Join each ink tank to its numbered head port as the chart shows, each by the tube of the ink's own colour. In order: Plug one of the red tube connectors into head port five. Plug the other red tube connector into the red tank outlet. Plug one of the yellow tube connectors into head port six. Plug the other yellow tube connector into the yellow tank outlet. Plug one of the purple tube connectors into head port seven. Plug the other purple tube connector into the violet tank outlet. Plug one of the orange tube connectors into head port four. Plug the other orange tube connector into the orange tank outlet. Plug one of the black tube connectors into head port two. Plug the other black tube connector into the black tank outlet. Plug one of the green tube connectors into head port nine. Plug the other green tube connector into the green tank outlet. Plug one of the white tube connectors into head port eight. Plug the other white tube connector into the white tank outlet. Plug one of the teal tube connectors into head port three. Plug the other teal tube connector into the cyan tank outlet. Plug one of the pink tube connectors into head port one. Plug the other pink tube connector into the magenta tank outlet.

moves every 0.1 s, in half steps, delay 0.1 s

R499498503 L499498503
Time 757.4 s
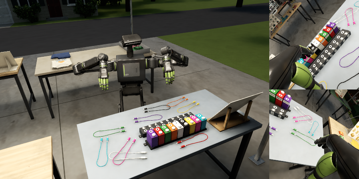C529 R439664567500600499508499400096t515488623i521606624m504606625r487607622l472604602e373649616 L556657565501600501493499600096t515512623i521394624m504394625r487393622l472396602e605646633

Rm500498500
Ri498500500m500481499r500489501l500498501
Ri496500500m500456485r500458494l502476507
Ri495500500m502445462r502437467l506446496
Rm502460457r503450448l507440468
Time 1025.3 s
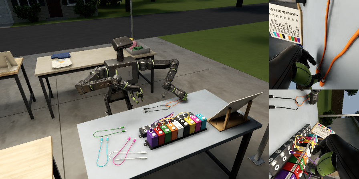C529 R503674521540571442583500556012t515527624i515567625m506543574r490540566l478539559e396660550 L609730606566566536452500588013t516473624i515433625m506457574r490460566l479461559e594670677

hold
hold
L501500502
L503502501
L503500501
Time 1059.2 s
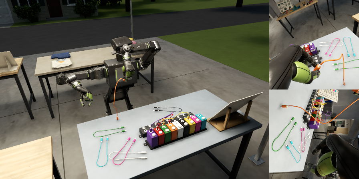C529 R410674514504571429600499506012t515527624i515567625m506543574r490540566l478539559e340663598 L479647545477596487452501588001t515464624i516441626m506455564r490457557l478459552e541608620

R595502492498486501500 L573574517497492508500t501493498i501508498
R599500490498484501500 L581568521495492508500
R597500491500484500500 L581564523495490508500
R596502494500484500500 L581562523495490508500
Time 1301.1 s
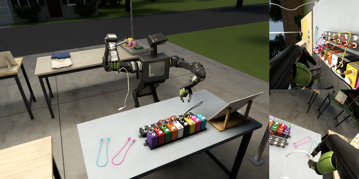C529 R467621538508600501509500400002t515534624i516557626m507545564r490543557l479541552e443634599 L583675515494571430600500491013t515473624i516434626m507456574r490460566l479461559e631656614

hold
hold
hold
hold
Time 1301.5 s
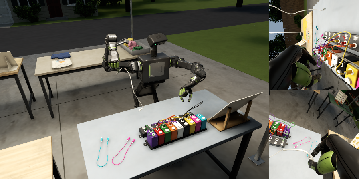C529 R467621538508600501509500400002t515534624i516557626m507545564r490543557l479541552e443634599 L583675515494571430600500491013t515473624i516434626m507456574r490460566l479461559e631656614

hold
hold
hold
hold
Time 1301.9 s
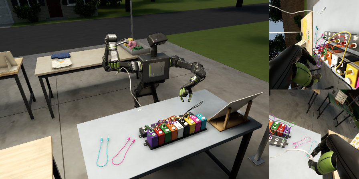C529 R467621538508600501509500400002t515534624i516557626m507545564r490543557l479541552e443634599 L583675515494571430600500491013t515473624i516434625m507456574r490460566l479461559e631656614

hold
hold
hold
hold
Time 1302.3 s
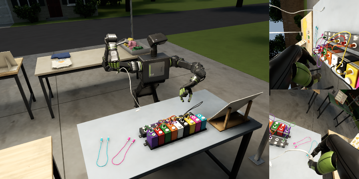C529 R467621538508600501509500400002t515534624i516557626m507545564r490543557l479541552e443634599 L583675515494571430600500491013t515473624i516434626m507456574r490460566l479461559e631656614

hold
hold
hold
hold
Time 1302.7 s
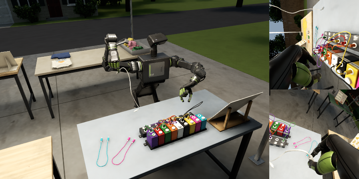C529 R467621538508600501509500400002t515534624i516557626m507545564r490543557l479541552e443634599 L583675515494571430600500491013t515473624i516434626m507456574r490460566l479461559e631656614

hold
hold
hold
hold
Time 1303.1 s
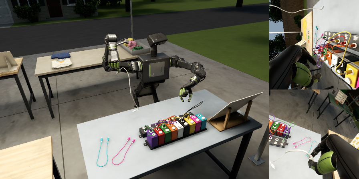C529 R467621538508600501509500400002t515534624i516557626m507545564r490543557l479541552e443634599 L583675515494571430600500491013t515473624i516434626m507456574r490460566l479461559e631656614

hold
hold
hold
hold
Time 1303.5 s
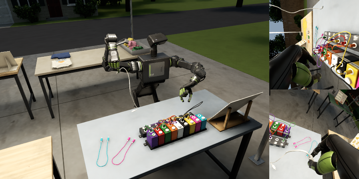C529 R467621538508600501509500400002t515534624i516557626m507545564r490543557l479541552e443634599 L583675515494571430600500491013t515473624i516434626m507456574r490460566l479461559e631656614

hold
hold
hold
hold
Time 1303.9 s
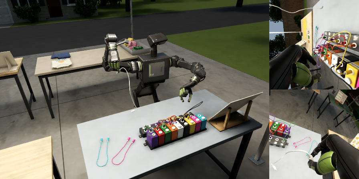C529 R467621538508600501509500400002t515534624i516557626m507545564r490543557l479541552e443634599 L583675515494571430600500491013t515473624i516434626m507456574r490460566l479461559e631656614

hold
hold
hold
hold
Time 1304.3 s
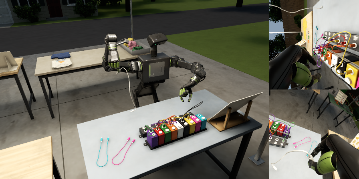C529 R467621538508600501509500400002t515534624i516557626m507545564r490543557l479541552e443634599 L583675515494571430600500491013t515473624i516434625m507456574r490460566l479461559e631656614

hold
hold
hold
hold
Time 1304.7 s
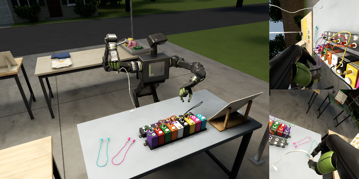C529 R467621538508600501509500400002t515534624i516557626m507545564r490543557l479541552e443634599 L583675515494571430600500491013t515473624i516434626m507456574r490460566l479461559e631656614

hold
hold
hold
hold
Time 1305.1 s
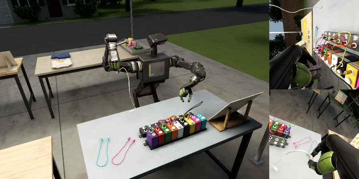C529 R467621538508600501509500400002t515534624i516557626m507545564r490543557l479541552e443634599 L583675515494571430600500491013t515473624i516434625m507456574r490460566l479461559e631656614

hold
hold
hold
hold
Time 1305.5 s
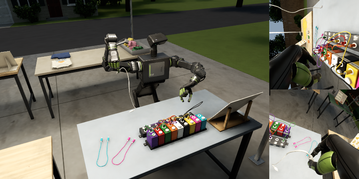C529 R467621538508600501509500400002t515534624i516557626m507545564r490543557l479541552e443634599 L583675515494571430600500491013t515473624i516434626m507456574r490460566l479461559e631656614

hold
hold
R495500498499492498500
R488506492500482496500
R482514487502474493500
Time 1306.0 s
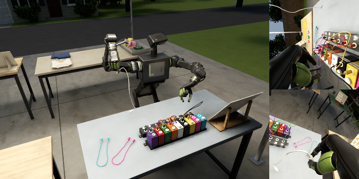C529 R467621538509600501511500401002t515534624i516557626m507545564r490543557l479541552e442635599 L583675515493571430600500491013t515473624i516434625m507456574r490460566l479461559e631656614

R479520484503470490500
R483540483502472489500
R490560485504476488500i501493497
R498572490505486490500i500493498e471550509
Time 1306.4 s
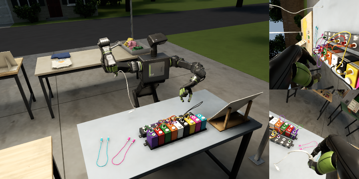C529 R463627534515599505532500405002t515534624i516557626m507545564r490543557l479541552e441638599 L583675515494571430600500491013t515473624i516434626m507456574r490460566l479461559e631656614

R507578495503494490500e462552519
R515580501503500490500t502507498i501493498
R523578500503506490500t502509498i502491497r500500499
R536572499503510490500t502511497i502490496m500500499l500500499
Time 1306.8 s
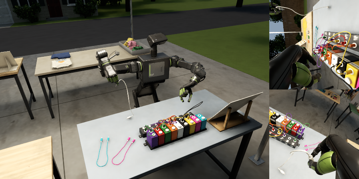C529 R464644532522597509538500407002t516534624i516557626m507545564r490543557l479541552e434649602 L583675515494571430600500491013t515473624i516434626m507456574r490460566l479461559e631656614

R547568499503514490500t501512496i502488496
R553562499501518491500t500510497i501490497
R558558500501520491500t500509497i501492497r500500499
R560558501503522490500t500506498i501493497
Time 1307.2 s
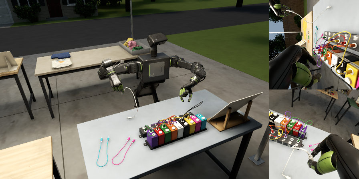C529 R474660531529595508528500404001t516535624i516557626m507545563r490543556l478541551e429658606 L583675515494571430600500491013t515473624i516434626m507456574r490460566l479461559e631656614

R558558501503522490500i501493498
R558556500501520491500i501494498m500500501r500500501l500500501
R559558499500522489500
R559560499500526487500
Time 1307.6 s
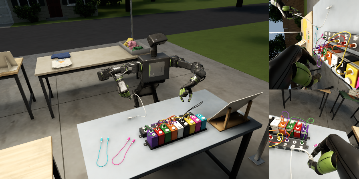C529 R487673530536593504512500401002t516534624i516557626m507545563r490543556l478541551e427662608 L583675515494571430600500491013t515473624i516434626m507456574r490460566l479461559e631656614

R557558498500528487500e505510496
R552556497499530485500e504508494
R548556497496532484500
R542552497497532486500
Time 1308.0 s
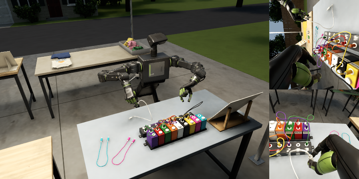C529 R499686528545589496491500400002t516534624i516557625m507545564r490543557l478541552e428664607 L583675515493571430600500491013t515473624i516434626m507456574r490460566l479461559e631656614

R537546497496532484500
R535546495496532484500
R532544494494530485500
R531536497495526487500
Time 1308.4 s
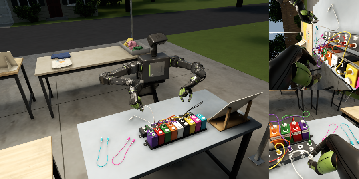C529 R508697526553583482468500405002t516534624i516557625m507545564r490543557l478541552e430668604 L583675515494571430600500491013t515473624i516434626m507456574r490460566l479461559e631656614

R523528500496520491500
R513512500497512497500t499506498i501493498
hold
hold
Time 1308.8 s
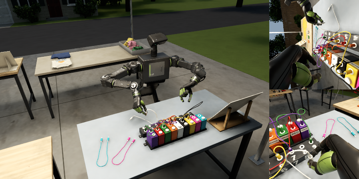C529 R513704524555579472454500411002t516534624i516557625m507545564r490543557l478541552e433672601 L583675515494571430600500491013t515473624i516434626m507456574r490460566l479461559e631656614

hold
hold
R507500489499508496500
R512502474498516494500
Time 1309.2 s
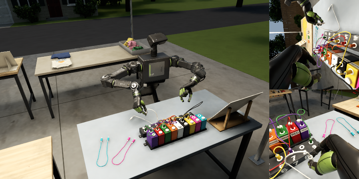C529 R513704524554579471454499411002t515534624i516557625m507545564r490543557l478541552e433672601 L583675515494571430600500491013t515473624i516434626m507456574r490460566l479461559e631656614

R518506463495524493500e536508465
R522506455493530492500e546512459
R521504454492532490500
R521506454493530492500
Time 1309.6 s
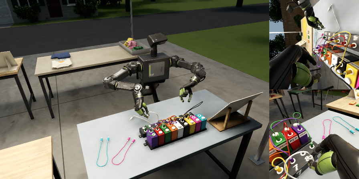C529 R516705516553575460440500420002t515534624i516557625m507545564r490543557l478541552e440674594 L583675515494571430600500491013t515473624i516434626m507456574r490460566l479461559e631656614

R522516451494520496500
R523526453497512497500t501507498
R517528466
R511520479t502509498i502491497
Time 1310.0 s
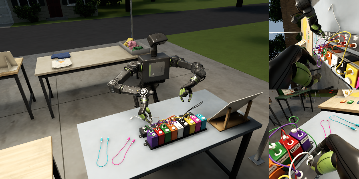C529 R520709504549571449428500431002t514534624i516557625m507545564r490543557l478541552e451679587 L583675515494571430600500491013t515473624i516434626m507456574r490460566l479461559e631656614

R505510492498500501500t501507498i501493497m500500499r500500499
R503502501t501506499i501493498
Rm499500500
Rr499500500
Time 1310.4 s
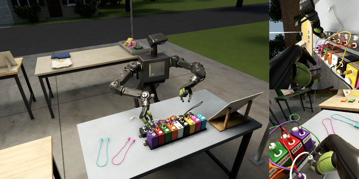C529 R521712501549570448427500431002t515534624i516557625m507545563r490543557l478541552e454681586 L583675515494571430600500491013t515473624i516434626m507456574r490460566l479461559e631656614

Rt501507498i501494498m500500501
R501500502501500502500
R501502502
R501502502501500502500
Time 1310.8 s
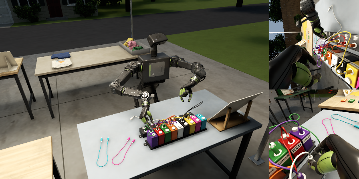C529 R521713501548571448427499431002t515534624i516558626m507545564r489543557l478541552e454681586 L583675515494571430600500491013t515473624i516434626m507456574r490460566l479461559e631656614

R501504504
R501506504
R501506504
R501502502
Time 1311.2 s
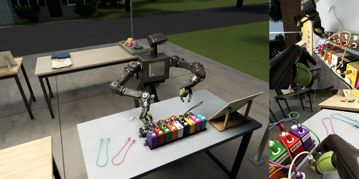C529 R521714501548571449427499431001t515534624i516558626m507545564r489543557l478541552e454682586 L583675515494571430600500491013t515473624i516434626m507456574r490460566l479461559e631656614

hold
hold
R503502501
R502506499
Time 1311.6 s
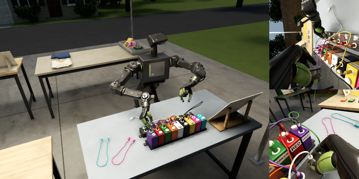C529 R521715501548571449427499431001t515534624i516558626m507545564r489543557l478541552e454682586 L583675515494571430600500491013t515473624i516434626m507456574r490460566l479461559e631656614

Rt501507498i501492498
Rt500509497i501490497m500500499
Rt500511497i501488496
Rt500512496i502487495r500500499l500500499
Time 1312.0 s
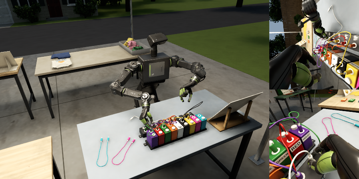C529 R521715500548571448427499431001t516535624i516557626m507545564r489543557l478541552e454682586 L583675515494571430600500491013t515473624i516434626m507456574r490460566l479461559e631656614

Rt501517494i503483493
R501506502t502526488i505474487l501500500
R503510501t503530486i506471485
R503512503i506470484e502500499
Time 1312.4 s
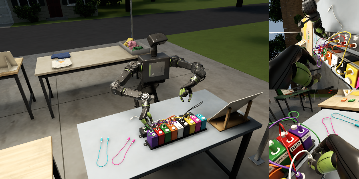C529 R521715500548571448427499431000t516536623i516556625m507545563r490543556l478541551e454682586 L583675515494571430600500491013t515473624i516434626m507456574r490460566l479461559e631656614

R503514503e502500499
R503516503
R503518503
hold
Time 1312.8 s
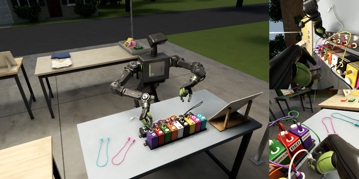C529 R521716500548570448427499432000t517536623i516556625m507545563r490543556l478541551e455682586 L583675515494571430600500491013t515473624i516434626m507456574r490460566l479461559e631656614

hold
R503508503t500515495i503484494
R503498503t499500500i500499500
R506492504t500498500i499502500
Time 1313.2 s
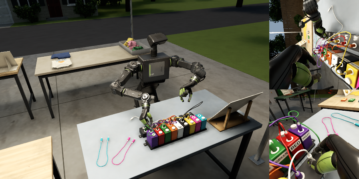C529 R521716501548571448427499432000t517536624i518557626m507545563r490543556l478541551e455682586 L583675515493571430600500491013t515473624i516434626m507456574r490460566l479461559e631656614

R508488505t500496500i499504500
R508488505t500495500i499506499m500500502r500499502l500499502
Rt499495500i499505499m500499505r501497503l500499504
Rt499498500m500499504r500498506l500499503
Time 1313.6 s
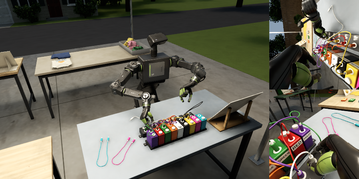C529 R523715501548571449427499431007t517531624i516562625m507545564r490542557l478541552e455682586 L583675515494571430600500491013t515473624i516434626m507456574r490460566l479461559e631656614

Rt498499500i499501500m500499507r500499504l501499505
Rt499500501
Rm499500505r500500502l501499504
Rr500500502l500500502
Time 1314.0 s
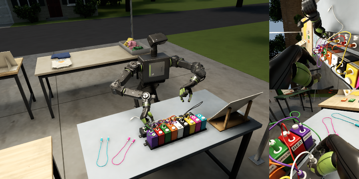C529 R523715501548571449427499431010t515529624i515565625m507543572r490540562l479539558e455681586 L583675515494571430600500491013t515473624i516434625m507456574r490460566l479461559e631656614

R501496502r500500502
Rr500500502
Rm500500501r500500502
R501498502
hold
Rt500506499i501496500
hold
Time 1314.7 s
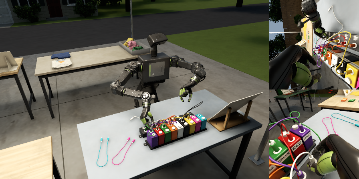C529 R522715501548571449427499431009t515530625i515565625m506543574r490540566l478539559e455681586 L583675515494571430600500491013t515473624i516434626m507456574r490460566l479461559e631656614

R503496503i500496500
Rt500503500i500496500
Ri500498500
Rt500499500i500499500
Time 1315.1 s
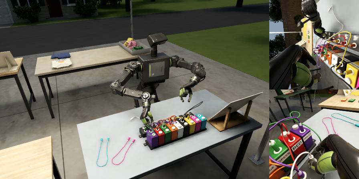C529 R523714501548571449427499431002t515535624i516561626m506543574r490540566l478539559e455681586 L583675515494571430600500491013t515473624i516434626m507456574r490460566l479461559e631656614

R501500502t501514495i502484494m500500499r500500499l501500499
R499506503t504530486i506469485m500500497r500500497l501500497
R500512504t506539477i509461476
R500516506i508463477m500500497r500500497l501500497
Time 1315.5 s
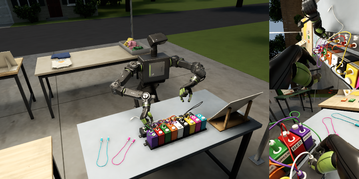C529 R522715501548571448427499431000t516537623i516558625m506543572r490540564l479539557e455682586 L583675515494571430600500491013t515473624i516434625m507456574r490460566l479461559e631656614

R502520506t505538478i509462476m500500497r500500497
R504522505t504537479m500500497l500500498
R504522505m500500497r500500497l500500498
R504522505
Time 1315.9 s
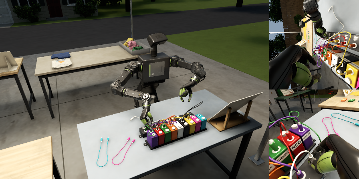C529 R522716501548570447427498432000t517538623i516559625m506543569r490540561l479539555e455683586 L583675515494571430600500491013t515473624i516434626m507456574r490460566l479461559e631656614

Rm500500497r500501497l500501498
R505520502
R505516502m500500497l500501498
R503514503
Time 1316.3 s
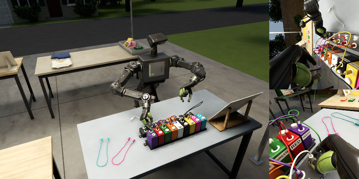C529 R522717501548570447427499432000t517538623i516559625m506544565r490541557l478541552e455683586 L583675515493571430600500491013t515473624i516434626m507456574r490460566l479461559e631656614

Rm500501498r500501499l500501499
R504516505
hold
Rt503536479m500501499r499501499
R504510505
R504500505
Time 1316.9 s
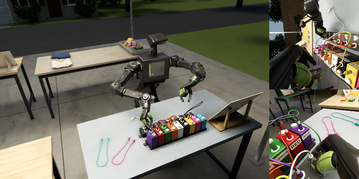C529 R522717501548570447427499432000t517538623i516559625m506545563r490542556l478541551e455683586 L583675515494571430600500491013t515473624i516434625m507456574r490460566l479461559e631656614

R506494504
hold
hold
R504496505t503528486i506469483r500501500
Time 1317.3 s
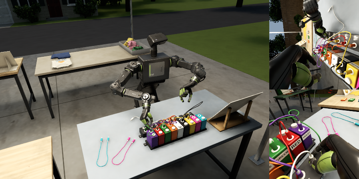C529 R522716501547571448427499432000t515539623i516559625m506545563r490542556l478542551e455683586 L583675515494571430600500491013t515473624i516434626m507456574r490460566l479461559e631656614

Rt501510496i502488496e501492497
Rt500499500i500501500r500499500
Rt500497500i499503500r500499500
Rt500495500i499504500
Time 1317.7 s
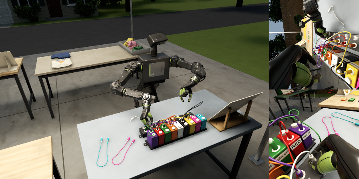C529 R522716501548571448427499432001t515537623i516562626m506545563r490542556l478542551e455682586 L583675515494571430600500491013t515473624i516434626m507456574r490460566l479461559e631656614

Rt500491501i500505500m500498504r500500503l500499501
Ri500505499m500499504r500499504l501498505
Rt500495501i500503500m500499507r500499507l500499504
Ri499500500m500500504
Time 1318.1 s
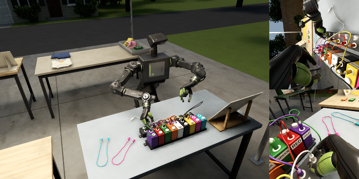C529 R523716501548571449427499431012t515529624i515567625m506544566r490541560l478540554e455682586 L583675515494571430600500491013t515473624i516434626m507456574r490460566l479461559e631656614

Ri500499500r500500504l500500502
Ri500498500m500500502
Rr500500502
R499494503500498500500m500500502l501500502
R491484510500494500500m500500502
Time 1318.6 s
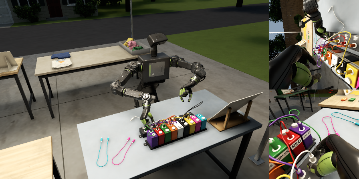C529 R523716501548571449427499431012t515528624i515567625m507543571r490540565l478540557e455682586 L583675515494571430600500491013t515473624i516434626m507456574r490460566l479461559e631656614

R482474520500488500500m500500502
R478466527503482503500m500500502l500500501
R476464533507476506500m500500502l500499501
R480466533509472512500
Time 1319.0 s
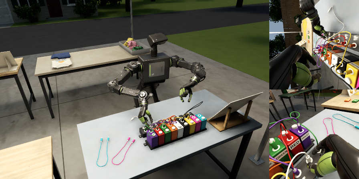C529 R519712505551572454433499425012t515528624i515566625m507543573r490540566l479540559e448679589 L583675515493571430600500491013t515473624i516434626m507456574r490460566l479461559e631656614

R484468532513472517500
R487470533514472520500
R487472533512472521500
R485478529510472522500
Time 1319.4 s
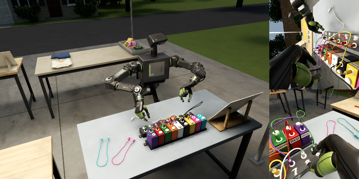C529 R515706512550581471450500413012t515528624i515566625m507543574r490540566l478539559e442673593 L583675515494571430600500491013t515473624i516434626m507456574r490460566l479461559e631656614

R486484525508472522500
R487490522509472524500
R486496520509472524500
R486498518507474525500
